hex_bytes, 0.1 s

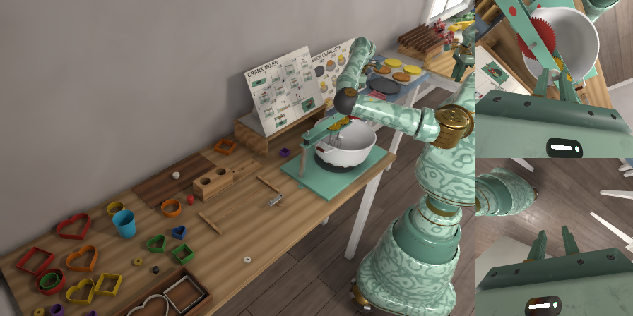R 1012 824 1551, -1 100 -1, 5 1 100, 31. L 477 806 1341, 0 100 -1, -2 -1 -100, 21. Base. Camera 1943, 0 65 76, 100 0 0

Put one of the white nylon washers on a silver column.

800800800800800800B858B16F9804800800800FFF800800800
